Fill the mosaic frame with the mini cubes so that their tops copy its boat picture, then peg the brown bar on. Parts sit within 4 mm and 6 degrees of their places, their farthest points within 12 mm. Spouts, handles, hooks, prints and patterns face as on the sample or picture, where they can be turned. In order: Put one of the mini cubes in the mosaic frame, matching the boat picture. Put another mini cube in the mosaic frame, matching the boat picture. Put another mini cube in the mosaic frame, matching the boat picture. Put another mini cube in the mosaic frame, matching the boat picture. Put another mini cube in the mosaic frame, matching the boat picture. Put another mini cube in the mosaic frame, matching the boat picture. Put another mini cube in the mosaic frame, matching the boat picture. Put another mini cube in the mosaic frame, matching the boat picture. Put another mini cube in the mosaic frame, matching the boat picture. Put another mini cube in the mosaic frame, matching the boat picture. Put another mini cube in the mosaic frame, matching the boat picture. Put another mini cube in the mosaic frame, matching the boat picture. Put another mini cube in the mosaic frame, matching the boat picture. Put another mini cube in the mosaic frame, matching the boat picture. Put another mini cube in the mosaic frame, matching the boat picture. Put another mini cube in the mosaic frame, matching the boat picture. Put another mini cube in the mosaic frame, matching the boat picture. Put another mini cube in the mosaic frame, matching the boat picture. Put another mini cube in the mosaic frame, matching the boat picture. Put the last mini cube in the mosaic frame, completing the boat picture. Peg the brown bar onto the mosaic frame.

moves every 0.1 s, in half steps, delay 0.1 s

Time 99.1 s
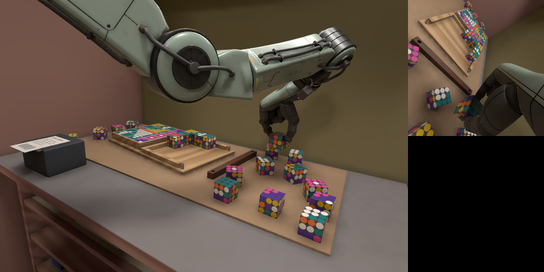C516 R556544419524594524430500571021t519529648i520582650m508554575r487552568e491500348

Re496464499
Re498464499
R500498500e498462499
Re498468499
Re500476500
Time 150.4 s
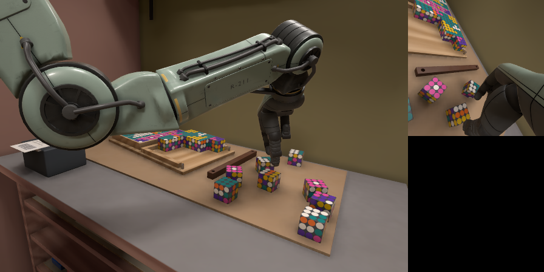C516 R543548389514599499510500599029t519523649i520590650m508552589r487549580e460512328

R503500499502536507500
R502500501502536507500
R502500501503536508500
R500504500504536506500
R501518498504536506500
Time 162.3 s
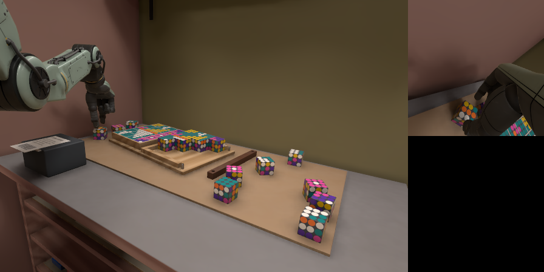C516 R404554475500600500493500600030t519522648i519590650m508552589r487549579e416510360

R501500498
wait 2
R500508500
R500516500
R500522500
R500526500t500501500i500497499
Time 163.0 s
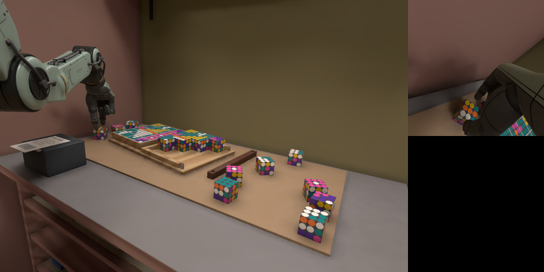C516 R404556475500600500493500600030t519522648i519590650m508552589r487549579e416510360

R500524500t500505500i500494500
R500516500
R500508500t500504500i501495500
Rt500503500i501496500
R500500500t500503500
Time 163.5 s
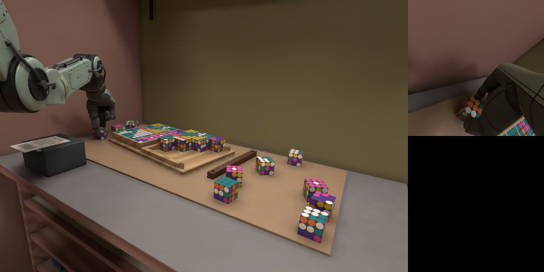C516 R404561475500600500493500600023t520527648i520585650m508552589r487549579e416510359

Rt500502499i500497499
Rt501506499i501492498m500500498r500500498
Rt501511498i501488497m500500496r500500496
Rt501512498i501488498
R500492500t501512498m500500496r500500497
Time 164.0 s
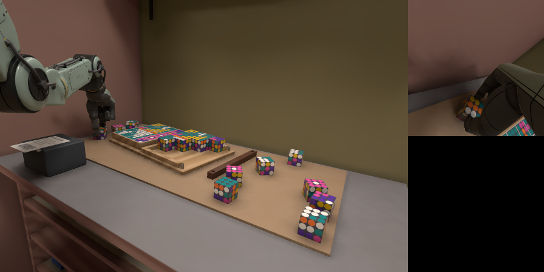C516 R404561475500600500493500600020t520528648i520582650m508552587r487549577e416510359

R500484500m500500496r500500497
R500472500i502488497m500500496r500500497
R501462498m500500496r500501497
R500454500m500500496r500501497
R503452499
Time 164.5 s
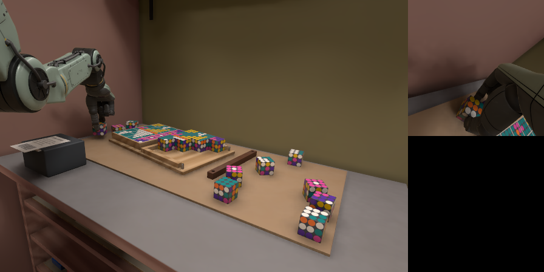C516 R404556475500600500493500600020t520528649i520582650m508552581r487549572e416510360

R514452493500506500500m500501497r500501497
R530456484500514500500
R551474475498518499500
R569490467498522499500m500501499r500501499
R583498458500522500500
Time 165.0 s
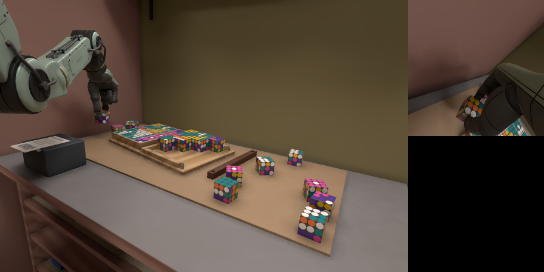C516 R410544471500600500501500600021t520528649i520582650m508553576r487550568e417511358

R592500452500522500500
R594500451498522499500
R596500452498522499500
R597502450498522499500
R597502450498522499500
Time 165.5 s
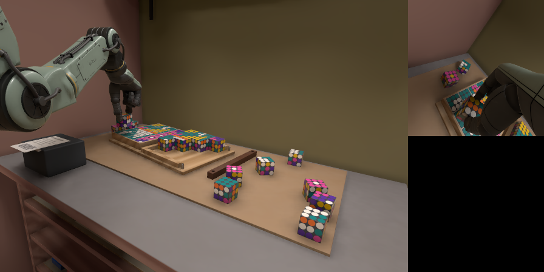C516 R435544459500600500523500597021t520528649i520582650m508554576r487551568e423516348

R596500452500522500500
R596500452500524500500
R596500452499524497500
R594500451499522497500
R596500452498522499500
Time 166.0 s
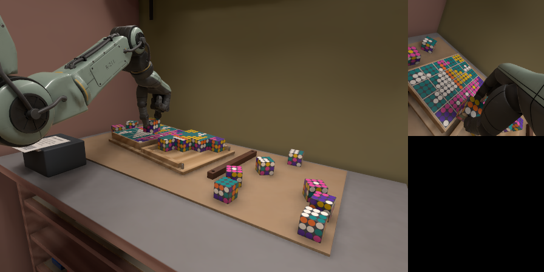C516 R462544445499600500543500590021t520528649i520582650m508554576r487551568e428518339

R594500451498522499500
R581500459499522497500
R564504467499522497500
R542510480498518499500
R524514488500512500500
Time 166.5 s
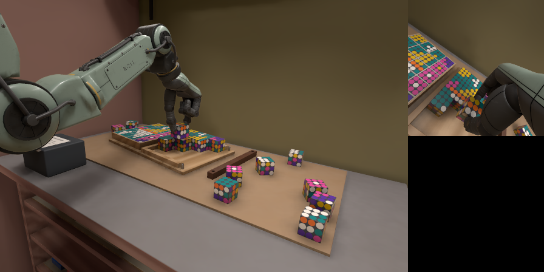C516 R485544433500600500561500579021t520528649i520582650m508554576r487551568e432518336

R510508495501506498500
hold
hold
R498500499
hold
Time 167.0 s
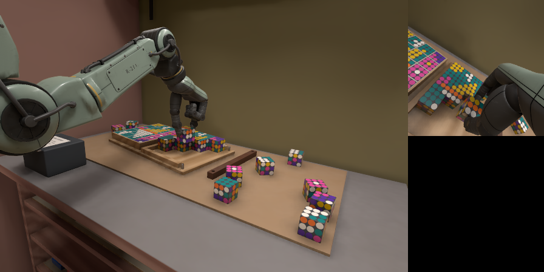C516 R489546431500600500566500575021t520528649i520582650m508554576r487551568e433519335

hold
R499514502497502501500
R501528503497504501500
R499534502
R500534500
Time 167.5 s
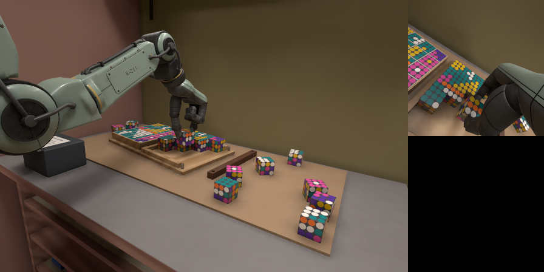C516 R489549432499600499567501574021t520528649i520582650m508554576r487551568e432519335

R498532499
R497526501t501510498i501492498
R497518501t500503500i500497500
R497512501t500499500i500501500
R499508502
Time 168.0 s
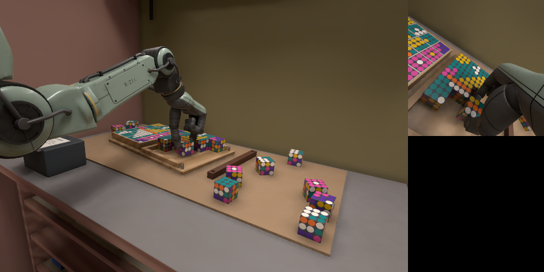C516 R488557432499600499567501574022t520528649i520582650m508554576r487551568e431519333

R500504500t500499500
Rt500499500i500501500
R501500498503500499500t500497500i500503500
R497496497513498490500t500495500i499506500m500499504r500499503
R493492495523496479500t500497500m500498508r500498507
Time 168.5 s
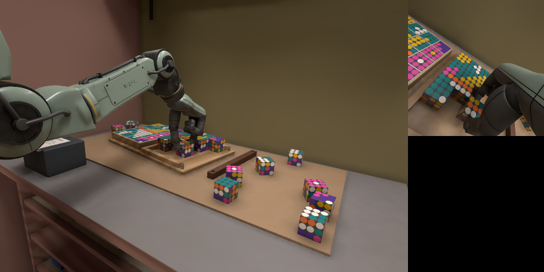C516 R488558432500600500567500574025t519525649i520585650m508554576r487551568e431519333

R492492493527498474500t500499500m500498509r500497508
R495494491529500475500m500500507r500499507
R498498495529500475500m500500505r500500505
R501500503526500478500m500500504r500500503
R510500513516500487500
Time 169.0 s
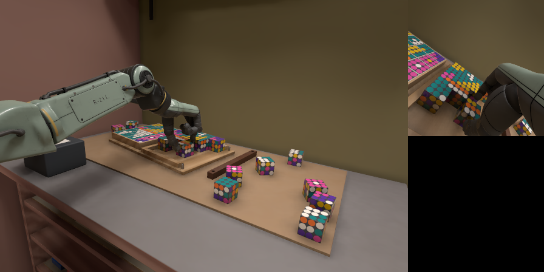C516 R488556431521595524562468571030t519522649i519590650m508552587r487549578e422522317

R518500520507500494500
R519500523
R518500520
R512500513
R508498507
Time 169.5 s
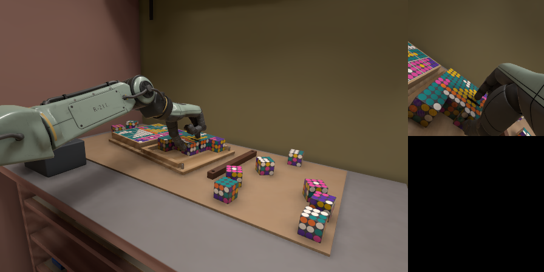C516 R492556436527591530560459569030t519522649i519590650m508552589r487548579e423522319

hold
hold
hold
R498494499496500505500
R496488499490500509500
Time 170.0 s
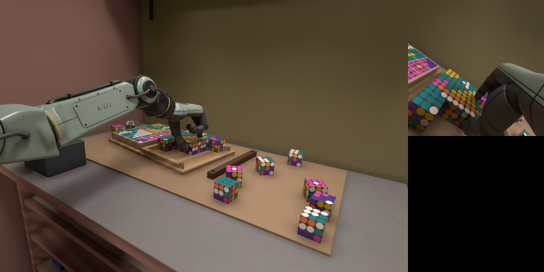C516 R493556437527591530560459569030t519522649i519590650m508552589r487548579e423522320

R500474500483500515500
R504462500480500518500
R511466489486498514500
R520476471496496511500
R534486451500496511500
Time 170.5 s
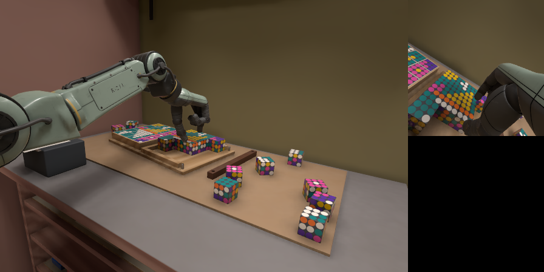C516 R493550436516597519564476573030t519522649i519590650m508552589r487548579e428521327

R545496434500496511500
R554500423500496511500
R562502413500496511500
R564500409500496511500
R565500407500498511500
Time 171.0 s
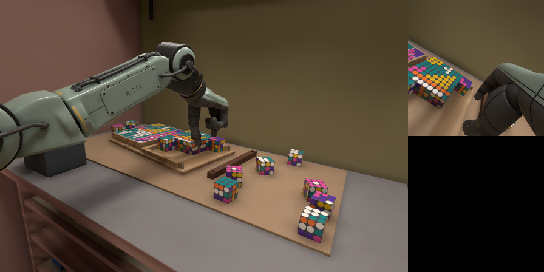C516 R506548417505598519563482576030t519522649i519590650m508552589r487548579e429521321

R564500409500498511500
R564500409500496511500
R564500409500496511500
R564500409498498510500
R564500409498498510500
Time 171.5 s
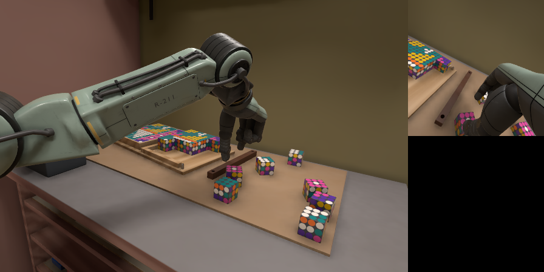C516 R523548392494598521561487578030t519522649i519590650m508552589r487548579e436521319

R566500410498498510500
R564500409498496510500
R564500409500496511500
R564502409499498513500
R563506411497498512500
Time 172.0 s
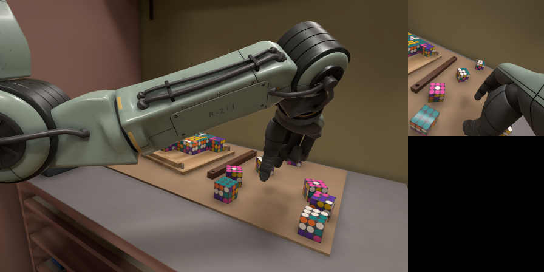C516 R540548366483596521560493580030t519522649i519590650m508552589r487548579e452517316

R554518423498498510500
R542528442498498510500
R528528462499498508500
R516520476
R506510490497500501500
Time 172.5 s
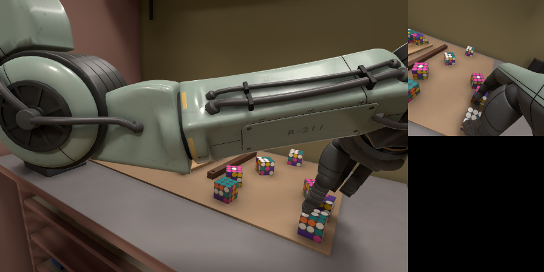C516 R553553348473594521558499581030t519522649i519590650m508552589r487548579e469509310

hold
hold
hold
R500508500
R500516500
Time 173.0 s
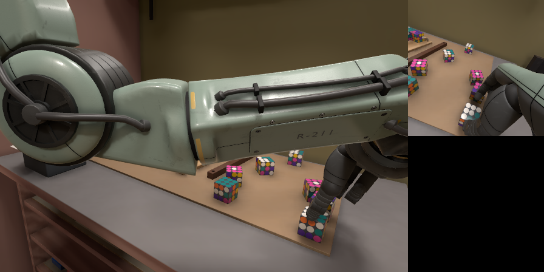C516 R553554346472594520558500581030t519522649i519590650m508552589r487548579e470509310

R500522500
R500526500t500502500i500498500
R500524500t500505500i500494500
R500516500t500505500
R500508500t500505500i501494500
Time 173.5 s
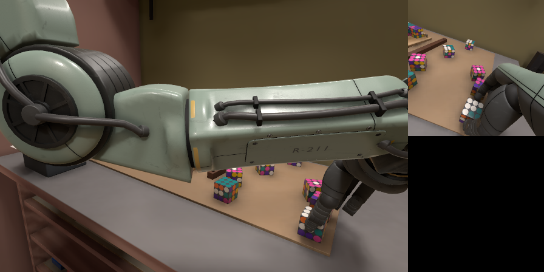C516 R554560346472594520558500581027t519524649i519588650m508552589r487548579e470509310

Rt500504500
Rt500501500
Rt500506499i500493499m500501498r500500498
Rt501511497i502488497m500500496r500500496
Rt501512497i502488497
Rt501513497i502486497m500500496r500500496
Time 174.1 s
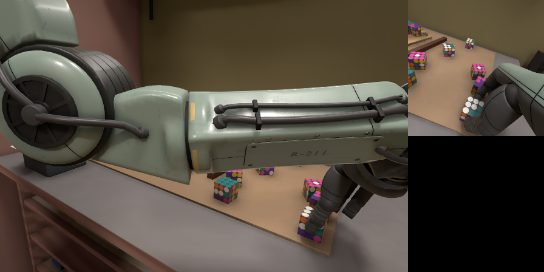C516 R554561346472594520558500581020t520528649i520583650m508552587r487548577e470509310

R500494500i501487497m500500496r500500497
R500484500m500500496r500500497
R500472500m500500496r500501497
R498460499
R498454499m500500496r500501497
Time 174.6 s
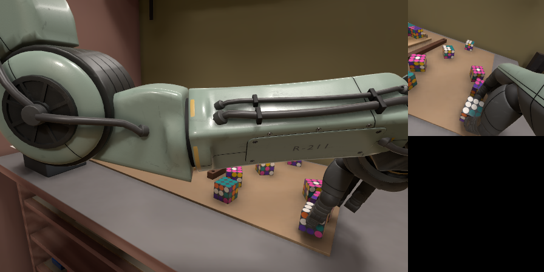C516 R554558346472594520558500581020t520528648i520582650m508552581r487549572e470509310

R497452501502502501500
R492452510502510501500m500501498r500501498
R480456522500520500500
R468472537500530500500m500501499r500502499
R457490548500534500500
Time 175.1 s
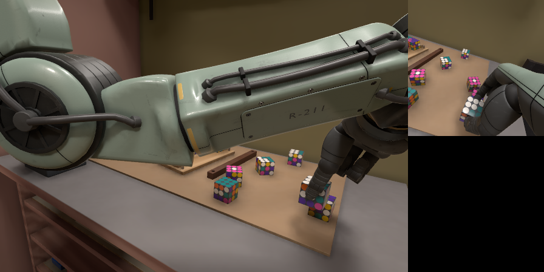C516 R552545348474594522565500576020t520528648i520582650m508553577r487550568e466511311

R447500559499534502500
R441500567502534501500
R440500569502536501500
R439500568500536500500
R439500568500534500500
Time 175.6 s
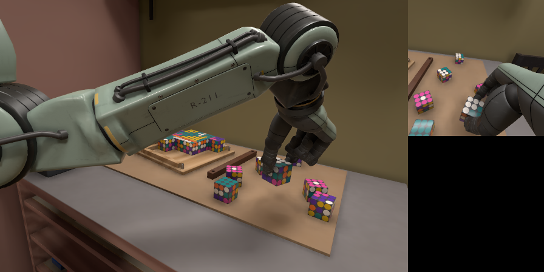C516 R538544365483594529586500550020t520528648i520582650m508554576r487552568e444519315

R439502568502534501500
R440502569502534501500
R443500568500534500500
R445498564500534500500
R445500564502532501500
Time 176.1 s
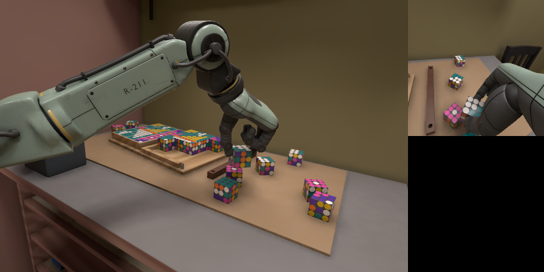C516 R522544384494594533598500519020t520528648i520582650m508554576r487552568e427522315

R446500565502532501500
R447500563502532501500
R445500564502532501500
R444502566499532502500
R443500568499532502500
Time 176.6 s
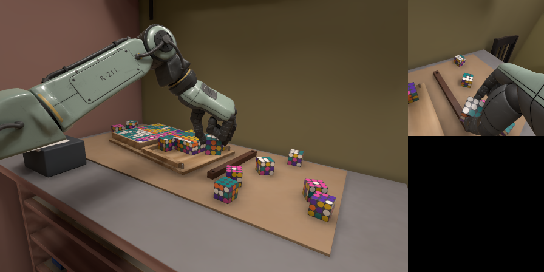C516 R507544402505594534599500488020t520528648i520582650m508554576r487552568e424522318

R442500570501534503500
R442500572501536503500
R442500572499536502500
R444500566499534502500
R453502554499534502500
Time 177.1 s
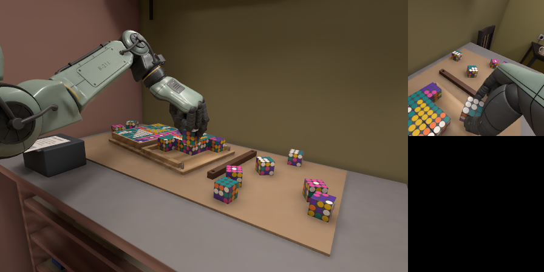C516 R491544421515594531590500456020t520528648i520582650m508554576r487552568e427519336

R467506541499530502500
R479510526499522502500
R489512513501514503500
R496506505
R500502500500502500500
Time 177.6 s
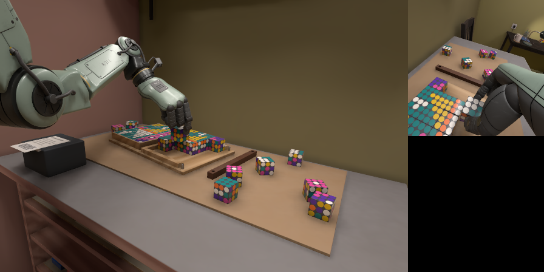C516 R483546431522594526576500435020t520528648i520582650m508554576r487552568e427514351

hold
hold
R500514500499500502500
R500530500497502501500
R500536500
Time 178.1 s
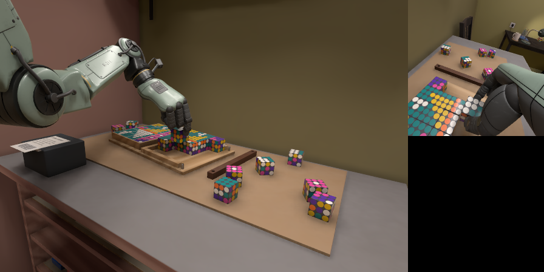C516 R483548431522594526575500434020t520528648i520582650m508554576r487552568e427514351

R500534500
R500530500
R502526501t501510498i501490498
R503518503t500503500i500497500
R502512501t500499500i500501500
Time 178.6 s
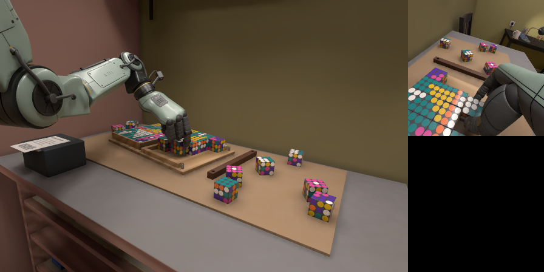C516 R483557431522594525575500434021t520528648i520582650m508554576r487552568e427514351

R502506501
R500504500t500499500
R500502500i500501500
R500500500501500503500t500497500i500503500
R503496497510500513500t500495500i499506500m500499504r500498503
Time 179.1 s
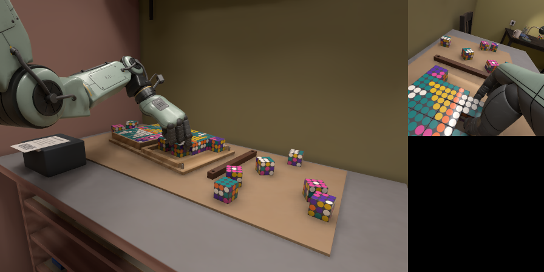C516 R484559431522594525575500433024t519526649i520585650m508554576r487552568e427514351

R507492494522498521500t500496500i500504500m500499508r500499506
R507490494526498527500t500499500m500498509r500499506
R505492493523500528500m499500507r500499506
R503494497524500527500m499500505r500498505
R499496502523500524500r500498504
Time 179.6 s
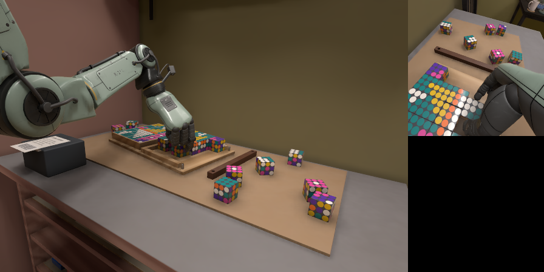C516 R484557431502590543572529437029t519523649i520589650m508552586r487550576e430516344

R490498509513500516500m500501502r500499503
R481498516
R477498519
R481500516m500500501
R487500510
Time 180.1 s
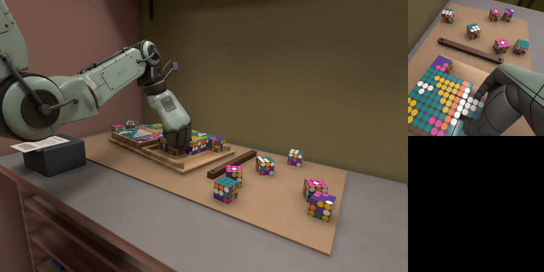C516 R480556435493586551569541440029t519523649i520590650m508553589r487548580e431517343

R493500506
R497500503
hold
hold
hold
R501494498497500497500
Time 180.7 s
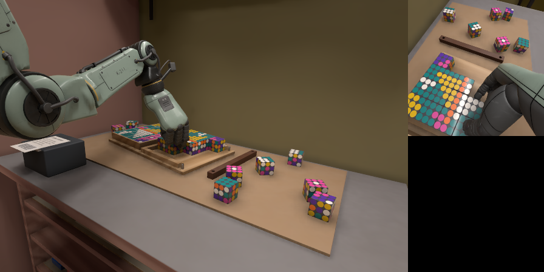C516 R478556436493586550569541440029t519523649i520590650m508552589r487548580e430516344

R503486497493500491500
R502474501485500483500
R499464502482498480500
R513468499484490485500
R532480491487480495500
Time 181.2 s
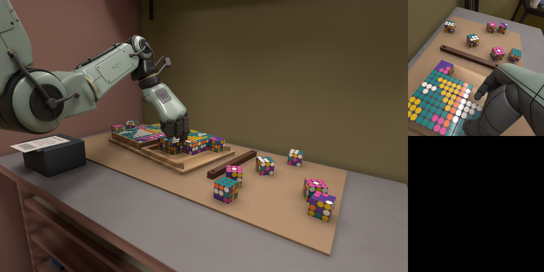C516 R479551435503591542573527437029t519523649i520590650m508552589r487548580e429515348

R557488482487472499500
R576494476486468499500
R591498471486468499500
R598500470486468499500
R601500467486468497500
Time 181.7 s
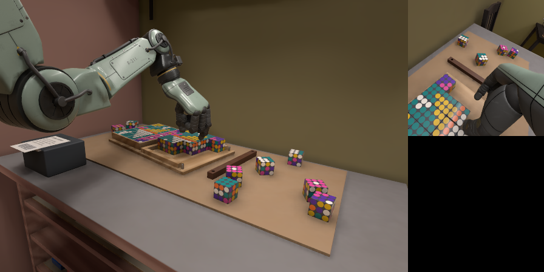C516 R496548430496596529587518455029t519523649i520590650m508552589r487548580e435514348

R604500466485468494500
R604500466486468492500
R604498466488468493500
R602500465488470493500
R599504468487470490500
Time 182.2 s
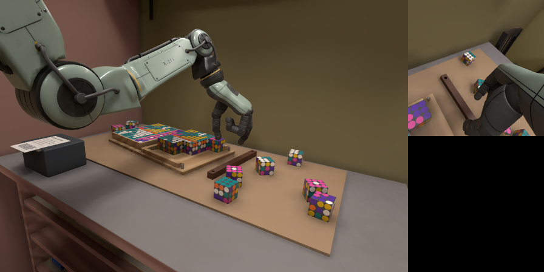C516 R524548419492599514598510482029t519523649i520590650m508552589r487548580e447512347

R585518471487468489500
R566528479489470489500
R543528485493478491500
R524520492497484492500
R510512497498492495500
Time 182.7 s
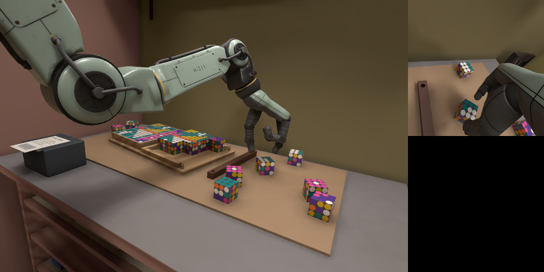C516 R545553412498600501600502509029t519523649i520590650m508552589r487548580e455509345

hold
hold
hold
hold
hold
R500506500
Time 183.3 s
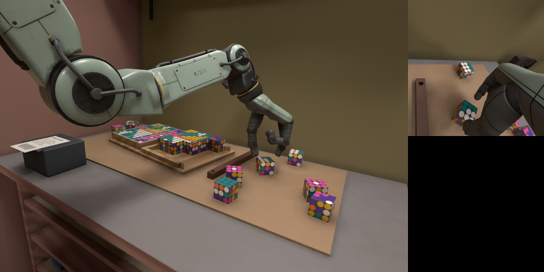C516 R546554411500600500599500512029t519523649i520590650m508552589r487548580e455510345

R500514500
R500524500
R500528500t500502500i499498500
R500524500t500505500i500495500
R500516500i500495500
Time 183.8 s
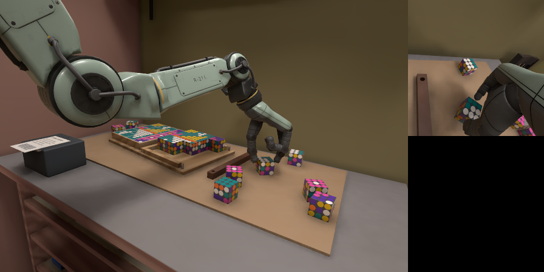C516 R546560411500600500599500512028t519524649i519589650m508552589r487548580e455510345

Rt500504500i500494500
R500502500t500504500
Rt500501500
Rt500506499i501493499m500500498r500500498
Rt501510498i502488497m500500496r500500496
Rt501512498i502488497
